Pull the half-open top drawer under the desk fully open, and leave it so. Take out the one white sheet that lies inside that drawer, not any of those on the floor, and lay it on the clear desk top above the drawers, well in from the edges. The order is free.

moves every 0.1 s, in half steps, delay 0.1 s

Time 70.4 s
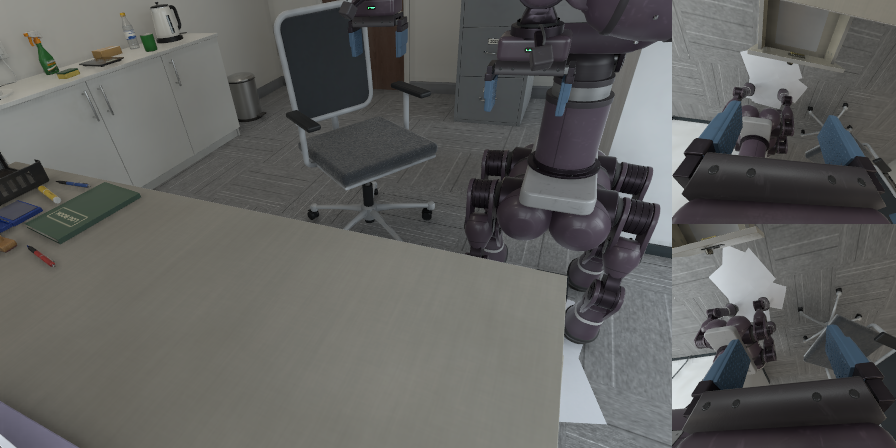C535 R519556486500600499411501546094e507520570 L570564409500600500412500547094e653530383

hold
L510500495
L527500487
L552500474
L574500461
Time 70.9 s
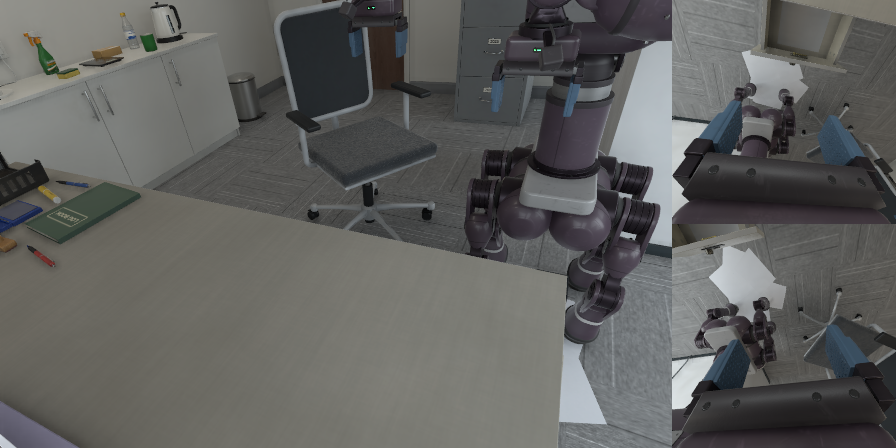C535 R519556486500600499411501546094e507520570 L576564406499600500412500547094e659530381

L591500453
L600500450
L599500449
L592500452
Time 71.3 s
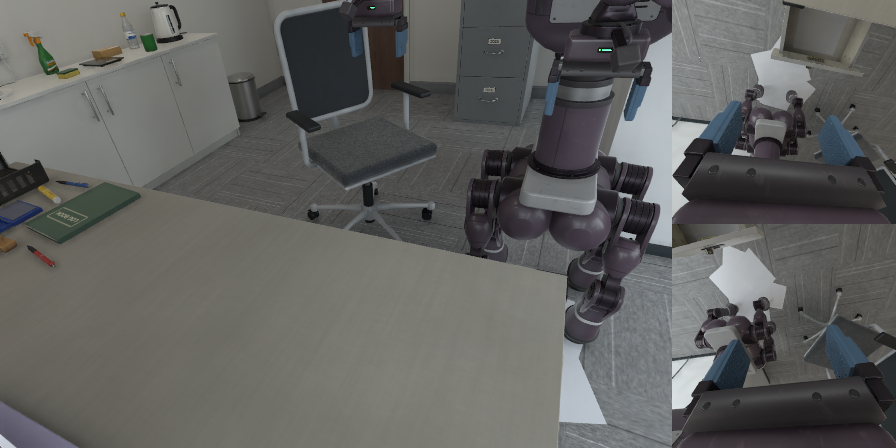C535 R519556486500600499411501546094e507520570 L596564396499600499412499547094e680530375

L577500461
L556500471
L531500484
hold
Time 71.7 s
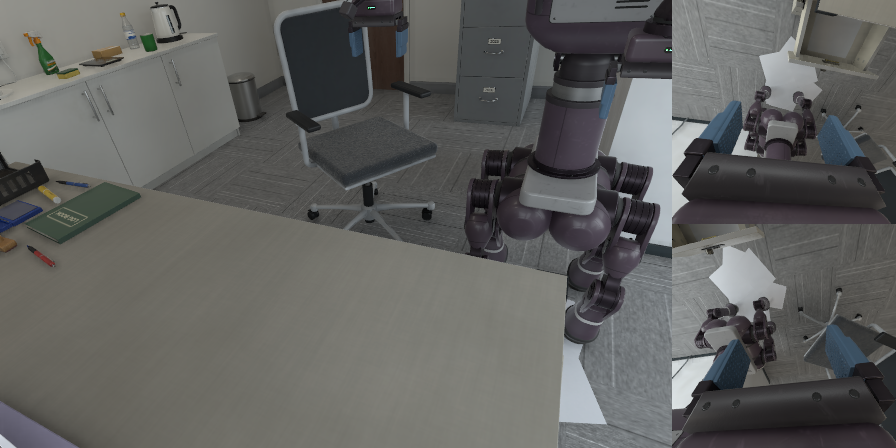C535 R519556486500600499411501546094e507520570 L607564390499600499412499547094e692530374

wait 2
L500500500
hold
R498502499
R497504498498502499500
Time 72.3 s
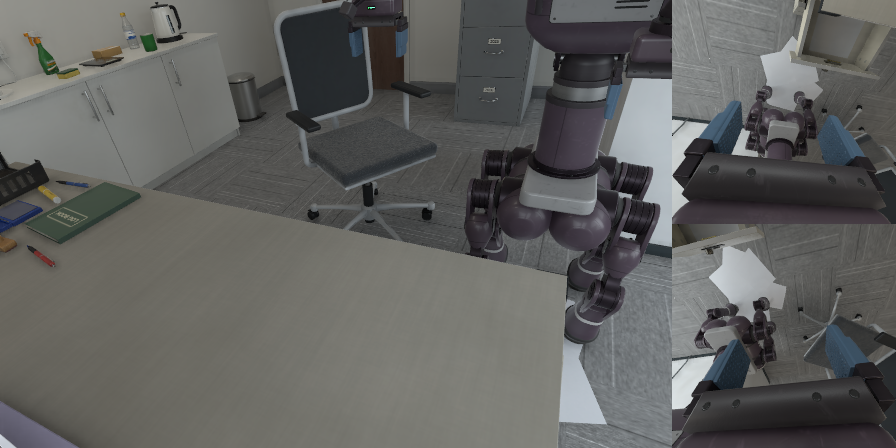C535 R519556486500600499411501546094e507520570 L608564389499600500412500547094e693530374

R493508496498504499500e500514500
R490514494498506496500e499524497
R486520489498508496500e498530496
R482524487496510495500e499534494
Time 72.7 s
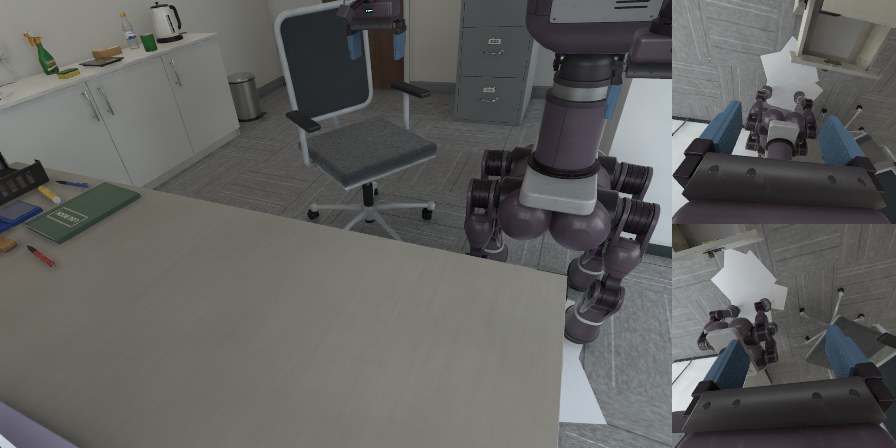C535 R518558485501600498413502548094e506523570 L608564389499600500412500547094e693530373

R482530484496512495500e498540492
R482536479496512495500e498548492
R483542475495512492500e499554483
R486546470495512492500e498556480
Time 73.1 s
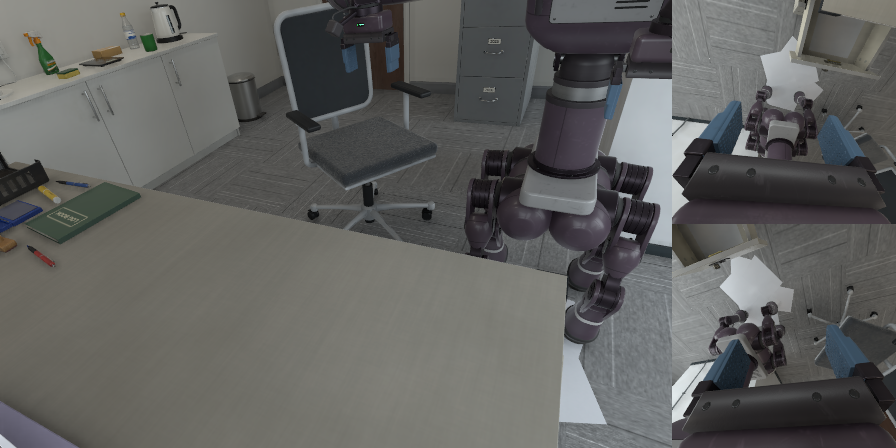C535 R514564481505600496417507555094e506531568 L608565389500600500412500547094e693530373

R489554465496512491500e498560473
R492558457496512491500e499564464
R499562450498510492500e499566457
R505564444498508492500e500564448
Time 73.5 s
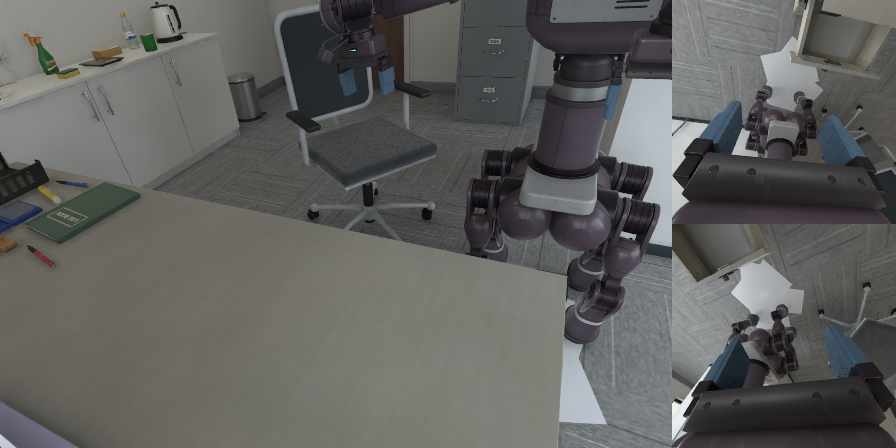C535 R512577472512599492423514563094e506546560 L608565389500600500412500547094e693530374

R512566436500506493500e501562439
R520568430500504493500e502562433
R531566425500502496500
R538562420502498497500
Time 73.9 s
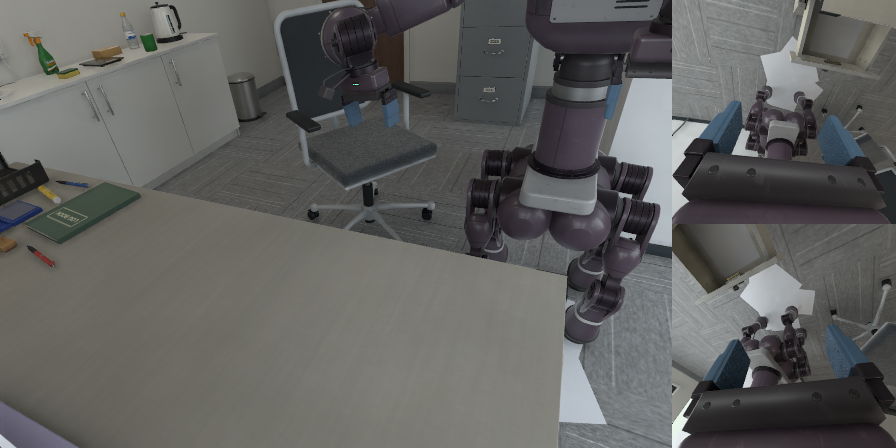C535 R516591459517598492426518565094e506559546 L608565389500600500412500547094e693530373

R545558417504496498500e508544413
R551554419503494499500e509536411
R556548419502492504500e512530410
R559544421502492504500e514526410
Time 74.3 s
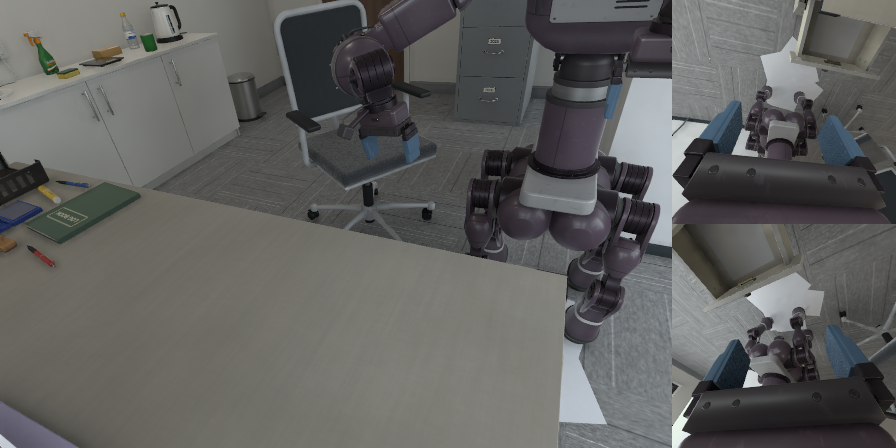C535 R524602444519598495425518564094e507566532 L608564389499600499412500547094e693529374

R561536422503490507500e516518411
R559532429502488508500e517512414
R557526432501488510500e517506416
R555524440501490510500e517504424
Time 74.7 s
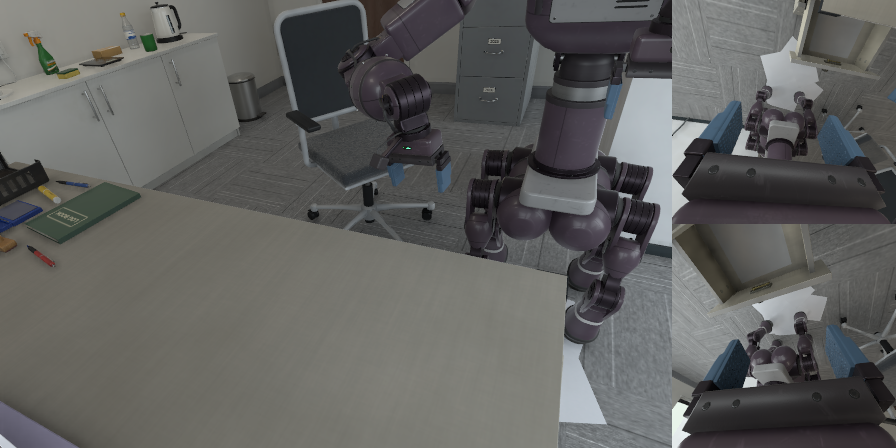C535 R537610427514599498419513558094e510570512 L608564389499600499412500547094e693529374

R550518447501490510500e519498429
R544512452501490510500e518496438
R538508458501490510500e516494444
R533508466499492509500e514494455
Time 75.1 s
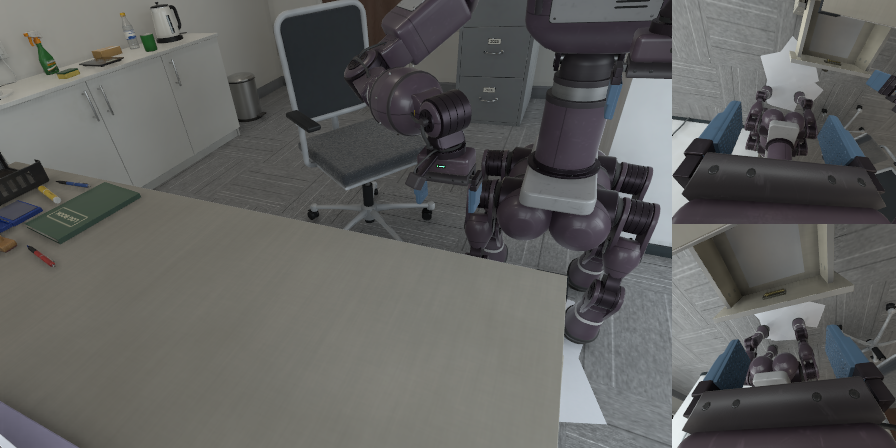C535 R547614416507600500415506552094e514570497 L608564389499600499412500547094e693529374

R526506474499494509500e511494464
R520502480498496506500e508494472
R513502487500496504500
hold
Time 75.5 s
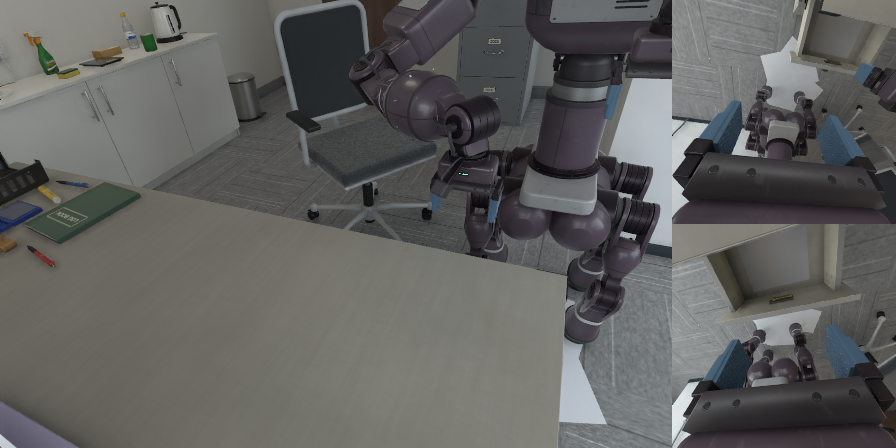C535 R554615410501600500412501547094e517569489 L608564389499600500412500547094e693530374

R503502499
hold
hold
hold
R500504500 L500504500
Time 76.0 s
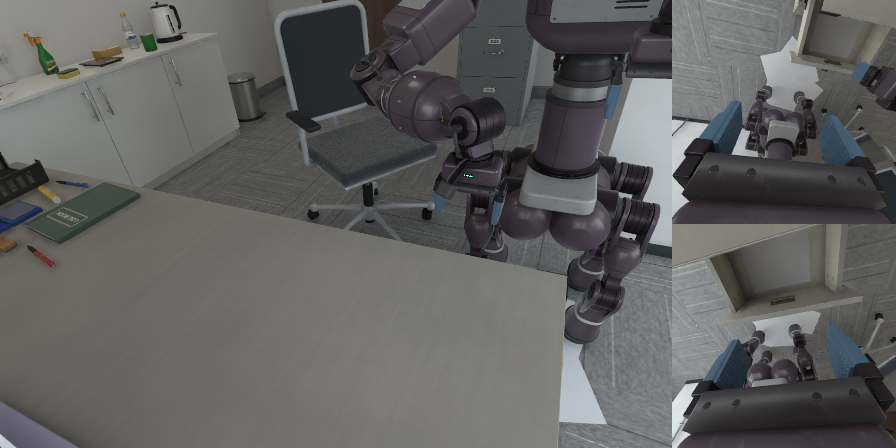C535 R554615409500600500411500546094e517569488 L608564389499600500412500547094e693530374

R502516501e500522500 L500516500501500498500e497522493
R502534504503500499500e499548497 L498534499503500499500e493544484
R502552504504500498500e495574497 L499552497504500498500e493564474
R500558500503500499500e493580496 L499556494e490568470
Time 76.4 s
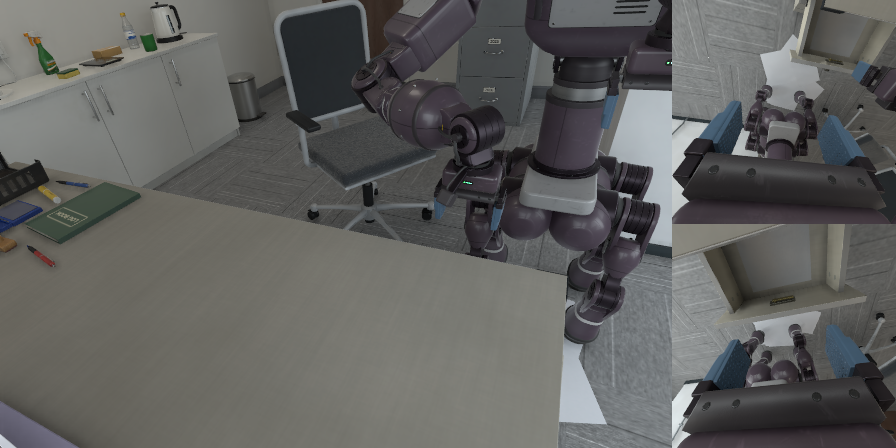C535 R555622410501600502411500546094e517578487 L608572389500600501412500547094e692538371

R502562501e496582495 L500558500501500498500e490572470
R502552501500500500500e494574494 L499552502e489568472
R502546501e490568494 L500546500e489566472
R498542499e489566491 L500540500e489564472
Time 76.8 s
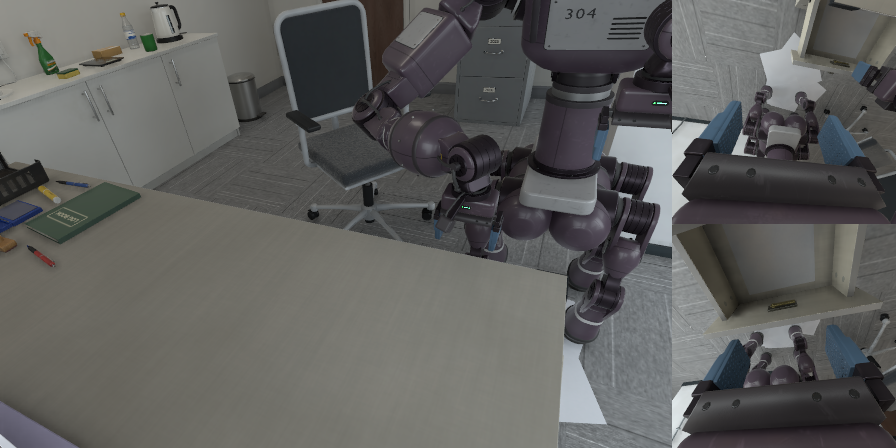C535 R555633410501600502412500547094e516590487 L608582389501600502412500547094e691549366

R500542500e491568492 L500542500e487566473
R500542500e492566490 L500542500e485566474
R500540500e494564491 L500540500e485564474
R500536500e494564491 L501536503e484562476
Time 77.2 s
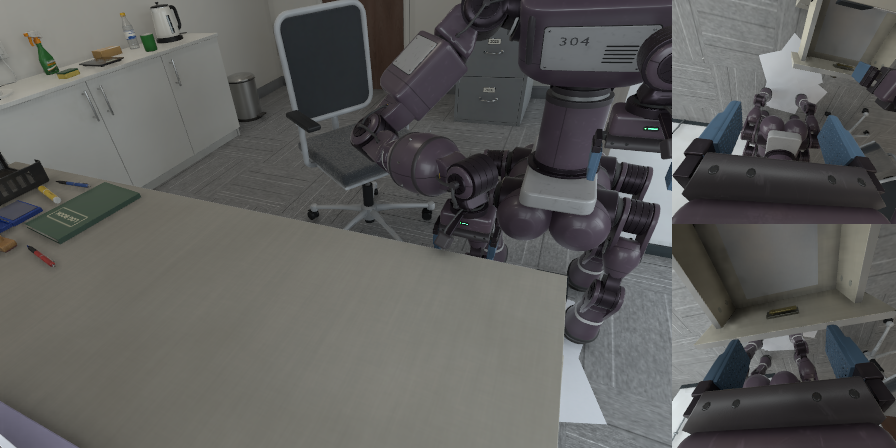C535 R555642410501600502412500547094e514604485 L608591389501600502412500547094e688563361

R500536500e496564491 L499536502e483564478
R499540497e498564492 L500538500e484564480
R499536497499498502500e498562492 L500536500499500502500e486562481
R499532497e500560493 L500532500e485558483
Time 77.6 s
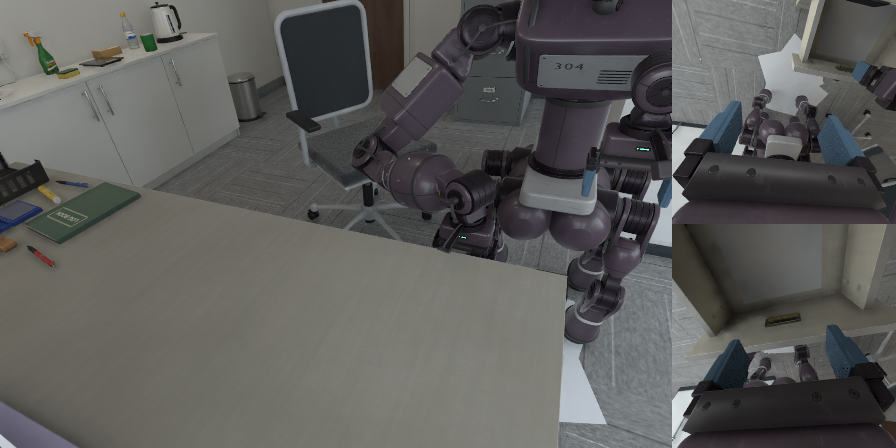C535 R555650410501600502412500547094e513618484 L608599389501600502412500547094e685576356

R498526496497500501500e501558491 L500526500497500501500e482552484
R499516494497500501500e503548492 L500516500497500501500e482540487
R498502496498500503500e506528494 L500504500497500501500e490520494
hold
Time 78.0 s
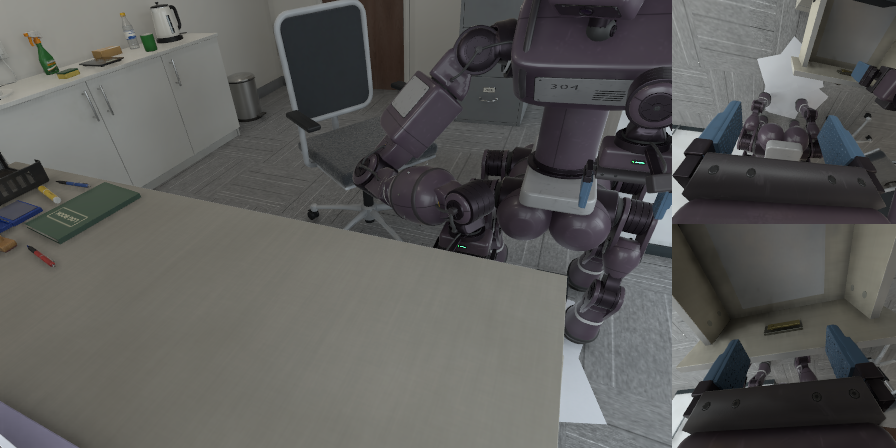C535 R554654409501600500411500546094e513630482 L608603389500600500412500547094e681587353

R502500501500500500500
hold
L500504500
hold
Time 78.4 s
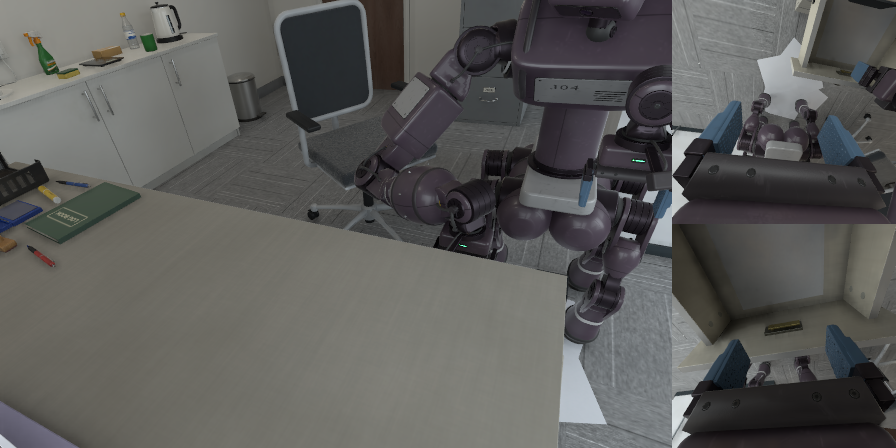C535 R554654409500600500411500546094e514631482 L608603389500600500412500547094e681587352

R500500500e482482495
Re463462491
Re455450488
Re458448488
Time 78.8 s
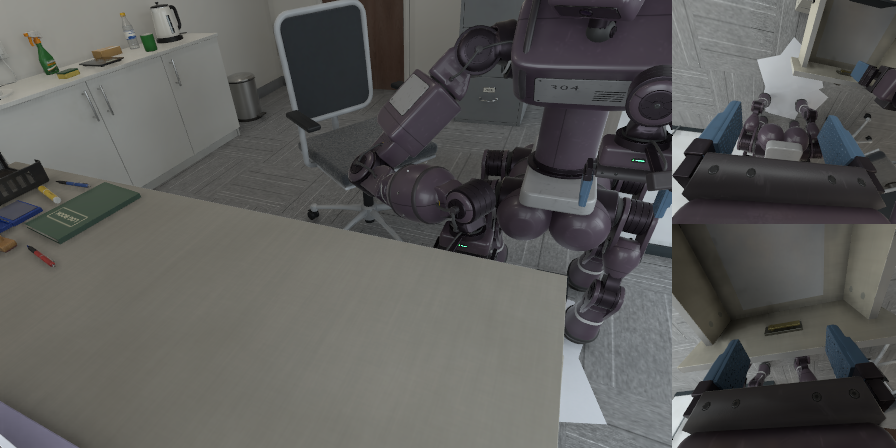C535 R554654409500600500411500546094e510627481 L608603389500600500412500547094e681588352

R497500501e467456489
Re482476495
hold
hold
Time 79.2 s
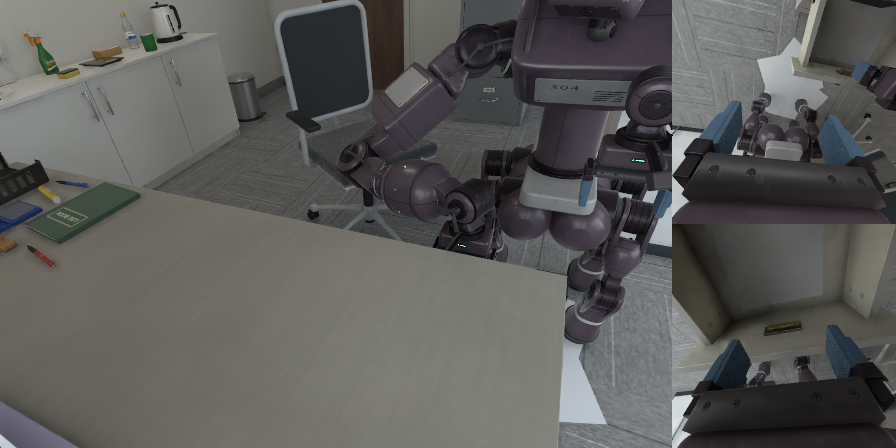C535 R554654409500600500411500546094e504619479 L608603389500600500412500547094e681588352

R501498498500502500500
R503502499
R500524500
R500548500
R500560500
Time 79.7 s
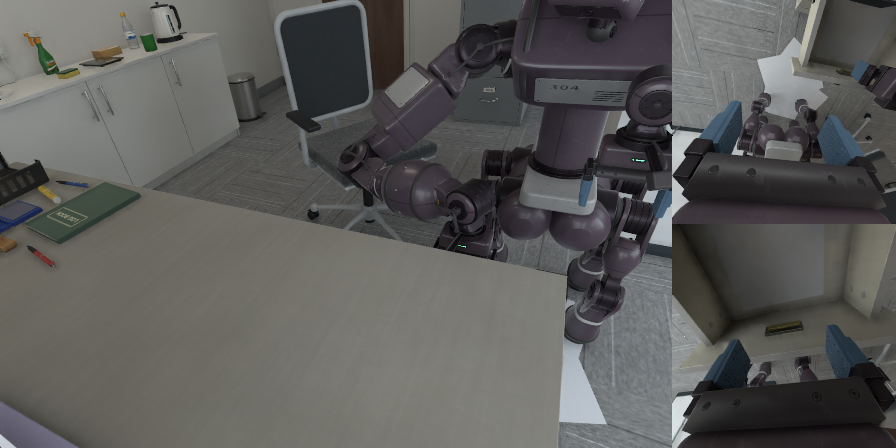C535 R554655409500600500412500547094e504619479 L608603389500600500412500547094e681588352

R500558500
R499548502
R500538500
R500520500
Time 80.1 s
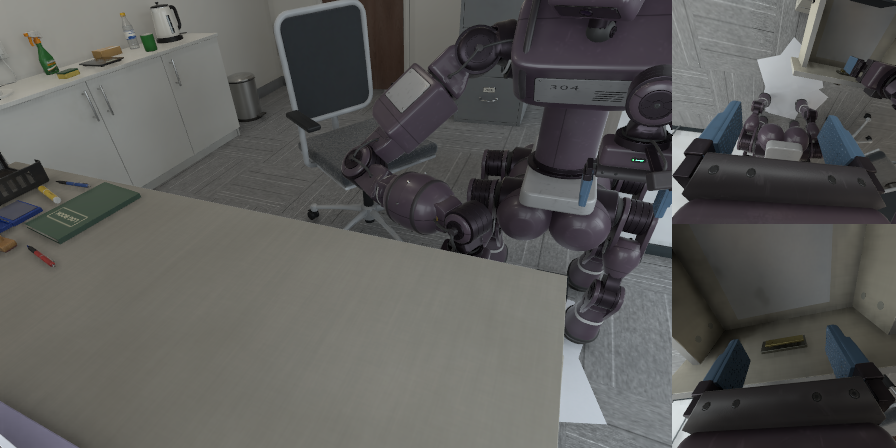C535 R554667409500600500412500547094e507623481 L608603389500600500412500547094e681588352

R500506500
hold
hold
R506500513
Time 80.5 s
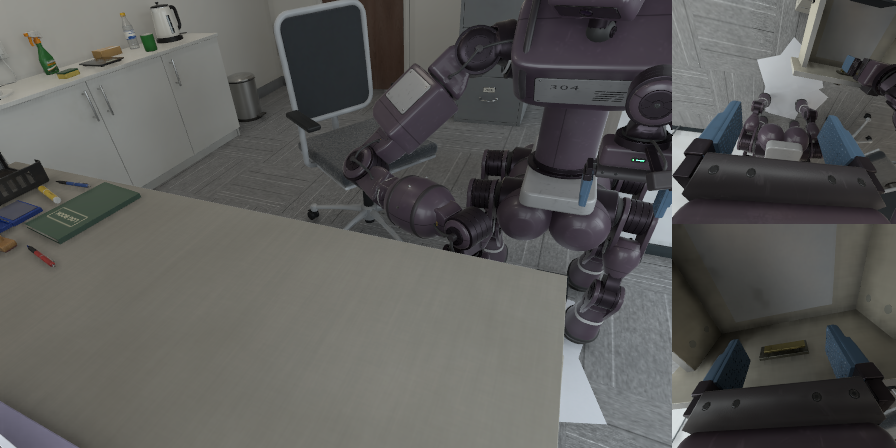C535 R554669409500600500412500547094e507624482 L608603389500600500412500547094e681588352

R513500525
R518500535
R520502539e495500523
R524502548e495500527
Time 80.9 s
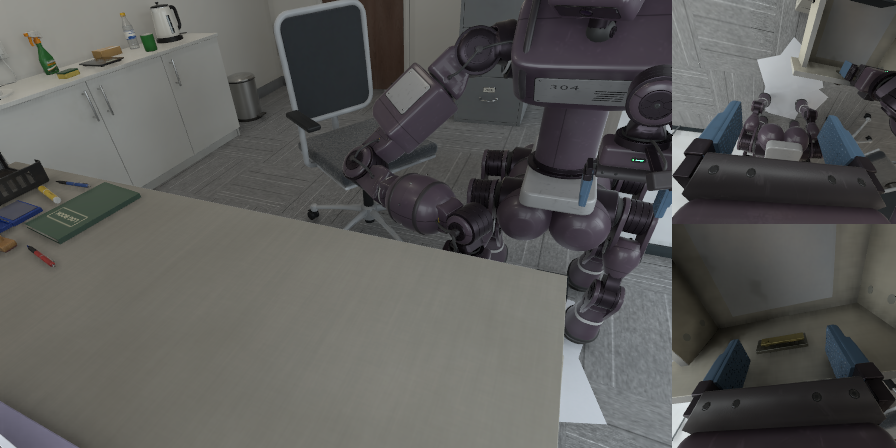C535 R557669413500600500412500547094e507624485 L608603389500600500412500547094e681588352

R531502560
R536504570
R540504575
R543504579
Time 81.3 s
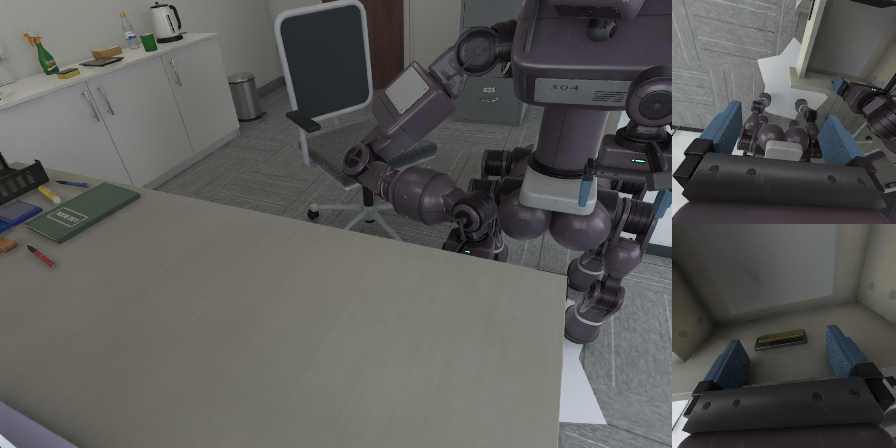C535 R562669424500600500411500546094e507625491 L608603389500600500412500547094e681588352

R541504578
R536504567500502500500
R528502553e503504528
R520502539
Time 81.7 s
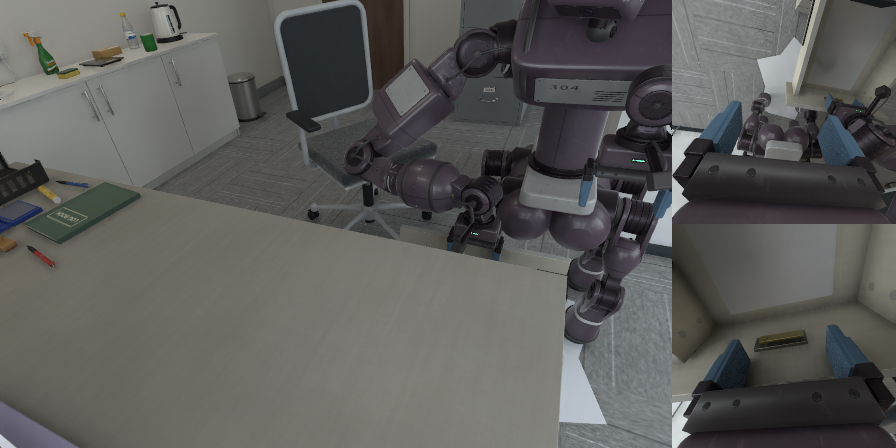C535 R571669441500600500412500547094e508627501 L608603389500600500412500547094e681588352

R515502528
R515502526
R513502525
R513502525
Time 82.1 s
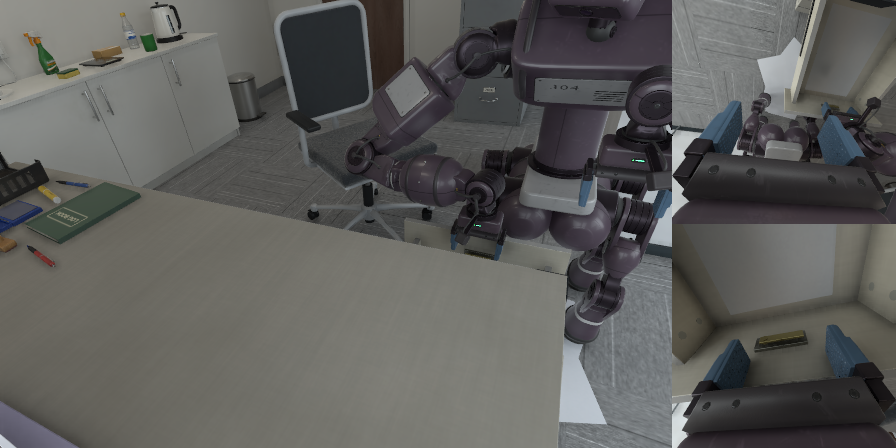C535 R574669446500600500412500547094e508628503 L608603389500600500412500547094e681588352

R512502522
R508502514
hold
hold
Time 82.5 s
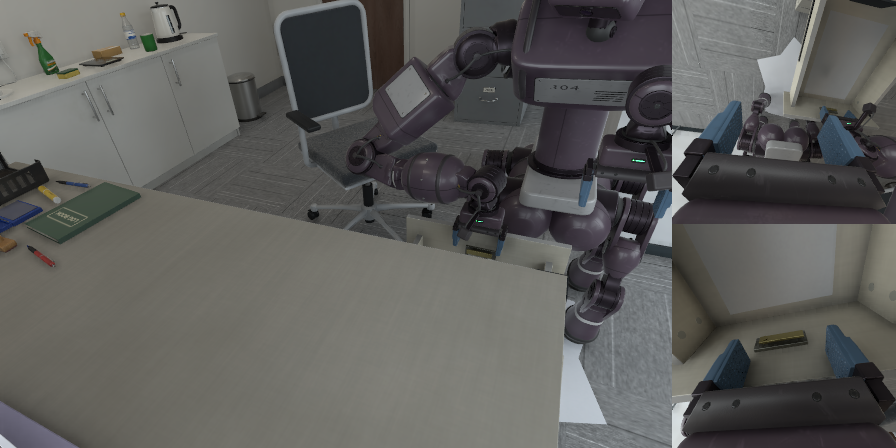C535 R575669449500600500411500546094e509628505 L608603389500600500412500547094e681588352

R496502491
R487502473
R470500443
R460498425e487486456
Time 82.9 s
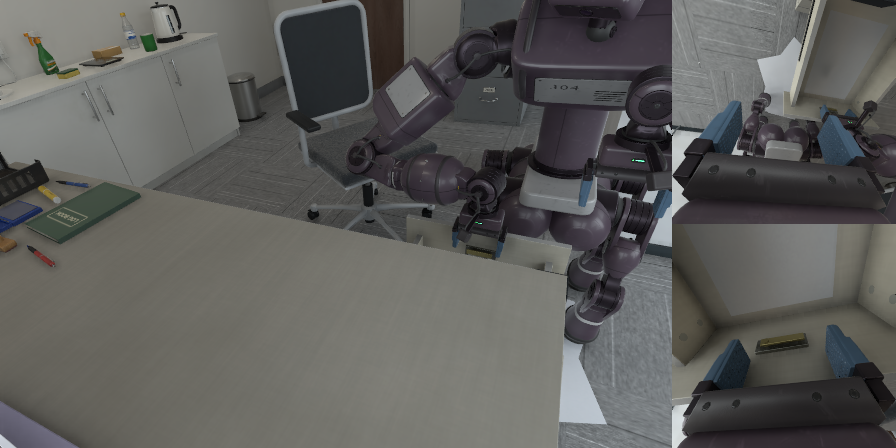C535 R574669447500600500412500547094e509628504 L608603389500600500412500547094e681588352

R452498411
R449498404
R449506404
R454516412
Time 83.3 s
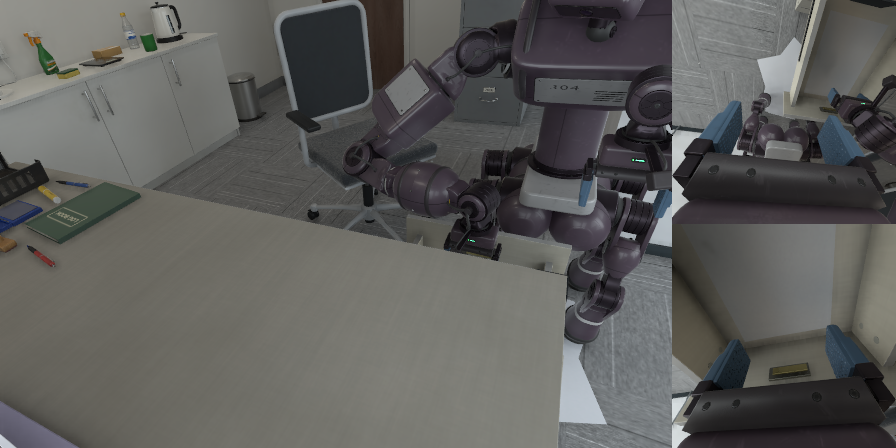C535 R564670427500600500412500547094e507625491 L608603389500600500412500547094e681588352

R465542435
R478564460498500499500e512510484
R491576485e514516497
R496570495
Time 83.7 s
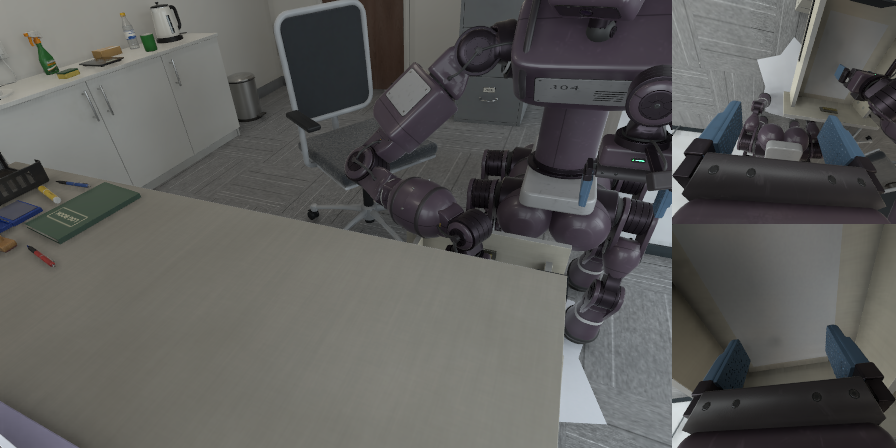C535 R558678416500600500412500547094e509626487 L608603389500600500412500547094e681588352

R501552503
R500532500
R500520500
R500514500
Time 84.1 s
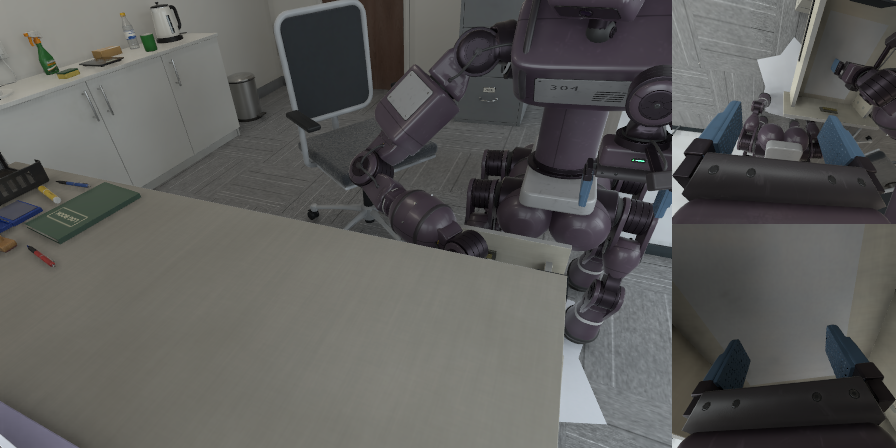C535 R557689415500600500412500547094e511630488 L608603389500600500412500547094e681588352

hold
hold
hold
R503512499
R507526497
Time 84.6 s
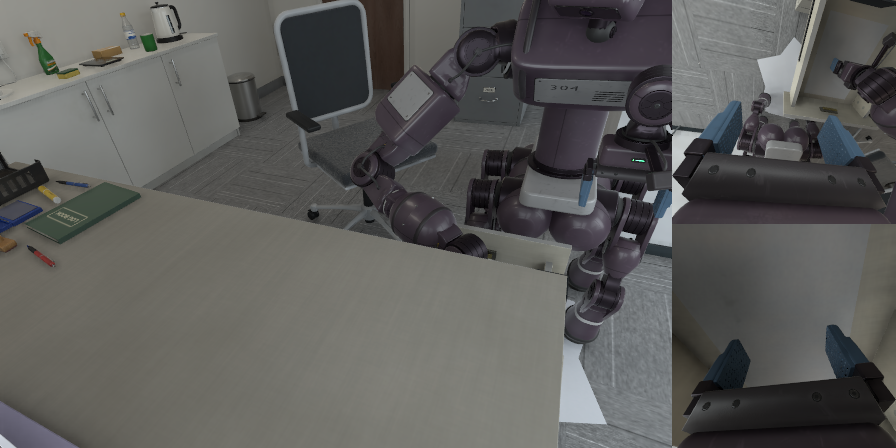C535 R557691415500600500412500547094e512630488 L608603389500600500412500547094e681588352

R512536496
R510534495
R507528497
R504522498
